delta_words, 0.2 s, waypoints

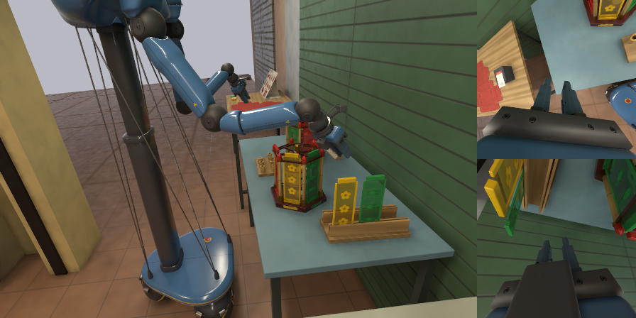R 328 398 836, 61 77 18, -47 17 87, 24. L 19 362 1627, 43 85 29, -38 47 -80, 24. Base. Camera 1447, -4 42 91, 100 9 0

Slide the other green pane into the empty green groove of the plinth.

R right 21 down 4 near 59 tipaway 6 cw 15 tipright 4 L right 0 tipnear 1 B500500500
